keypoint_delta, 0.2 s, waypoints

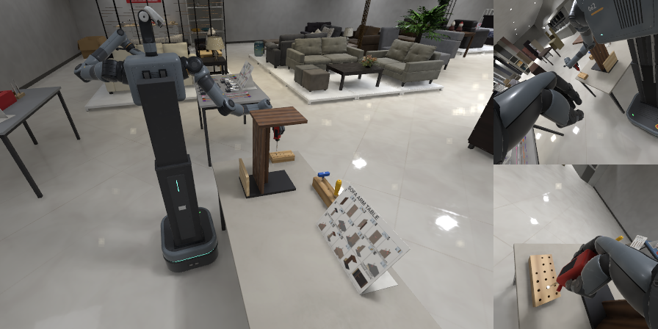R 216 837 1679, 0 100 0, 86 0 -52, 35, tips 16 22 123, 26 73 124, 6 73 125, -14 66 121. L -717 410 1821, 12 99 -3, -98 12 18, 10, tips 17 -34 123, 25 -60 124, 6 -60 125, -14 -61 120. Base. Camera 1799, -1 56 83, 100 1 0

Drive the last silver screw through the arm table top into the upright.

R500499501513500492488500507t507546480i497470490m500481493r500500500 L500500500495501501504500500t500500500i500501500m500500500r501500500 B500500500
